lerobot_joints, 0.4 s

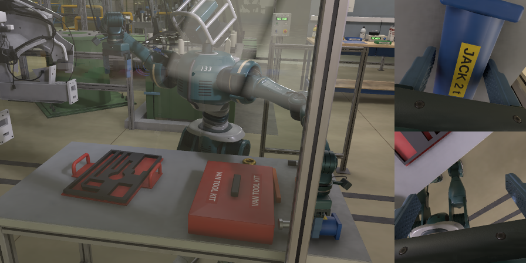R joints 150 50 -118 110 -49 99 -126, 349 -226 343, 0 0 -100, 0 -100 0, 110. L joints 88 65 -109 40 -74 76 -84, 446 652 24, -1 0 -100, 84 54 -1, 61. Torso joints 387. Base. Camera 1338 846 641, -77 -52 -36, -57 82 2
{"right_j1.pos": 150.5, "right_j2.pos": 50.0, "right_j3.pos": -117.6, "right_j4.pos": 110.0, "right_j5.pos": -49.0, "right_j6.pos": 98.6, "right_j7.pos": -126.3, "right_grip.pos": 100, "left_j1.pos": 88.0, "left_j2.pos": 65.4, "left_j3.pos": -109.3, "left_j4.pos": 40.3, "left_j5.pos": -74.2, "left_j6.pos": 76.2, "left_j7.pos": -84.3, "left_grip.pos": 56, "t1.pos": 387.5, "forward.pos": 0.0, "left.pos": 0.0, "turn_left.pos": 0.0}

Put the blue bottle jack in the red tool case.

{"right_j1.pos": 150.6, "right_j2.pos": 50.4, "right_j3.pos": -117.6, "right_j4.pos": 110.3, "right_j5.pos": -49.0, "right_j6.pos": 98.6, "right_j7.pos": -126.3, "right_grip.pos": 100, "left_j1.pos": 90.5, "left_j2.pos": 66.5, "left_j3.pos": -109.4, "left_j4.pos": 42.2, "left_j5.pos": -75.9, "left_j6.pos": 77.9, "left_j7.pos": -83.3, "left_grip.pos": 41, "t1.pos": 387.6, "forward.pos": 0.1, "left.pos": 0.1, "turn_left.pos": 0.0}
